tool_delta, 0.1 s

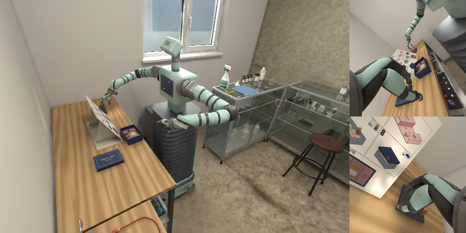R -588 748 1409, 0 100 -1, -94 0 -33, 34, tips 13 16 105, 18 63 105, 3 63 105. L -44 632 885, -27 94 21, 74 34 -58, 33, tips 12 0 104, 16 -27 85, 1 -64 103. Base. Camera 864, 2 51 86, 100 -5 0

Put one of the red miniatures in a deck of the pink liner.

R445523511500499522499t500500500i500500500m500500500 L500500500500500500499t500500500i500500500m500501500 B500500500
